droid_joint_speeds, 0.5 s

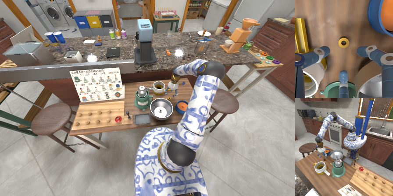R joints 35 50 29 91 -30 47 -147, 556 -138 89, 0 1 -100, -89 46 0, 57, tips 0 -38 147, 31 18 146, -32 18 146. Torso joints 576. Base. Head -6 54. Camera 13 142 800, 58 -7 -81, -11 -99 0

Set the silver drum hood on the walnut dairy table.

[-0.12, -0.36, 0.17, 0.06, 0.17, 0.29, 0.16, 0.21, 0.000, -0.037, 0.000, 0.032, 0.019, 0.001, -0.032, 0.020, 0.000, 0.000, 0.000, 0.000, 0.000, 0.00, 0.00]
